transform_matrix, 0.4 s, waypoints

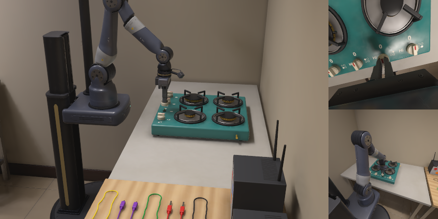R 385 -45 965, 0 0 -100, 0 -100 0, 10. Base. Camera 634 -1807 1650, -13 91 -38, 99 14 0
matrix: 1.000 -0.004 -0.001 0.385 -0.004 -1.000 0.003 -0.045 -0.001 -0.003 -1.000 0.965; gripper: 0.010
base: 0.000 0.000 0.000

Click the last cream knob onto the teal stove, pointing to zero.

matrix: 1.000 -0.003 -0.002 0.384 -0.003 -1.000 0.003 -0.045 -0.002 -0.003 -1.000 0.940; gripper: 0.000
